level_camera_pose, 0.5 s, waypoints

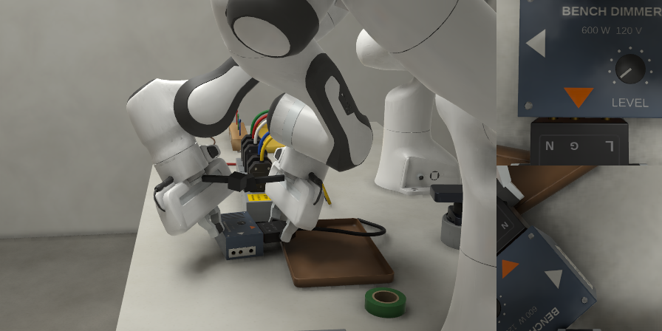R -66 437 1070, 44 89 -12, -45 10 -89, 0. L 54 453 1109, -35 93 -10, -26 0 97, 55. Camera 493, 0 28 96, 100 1 0
R483609518544589488455510411000 L513613527465593490474500597055

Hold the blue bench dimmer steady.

R485611518546588489456512411000 L511613527463593490474500597045
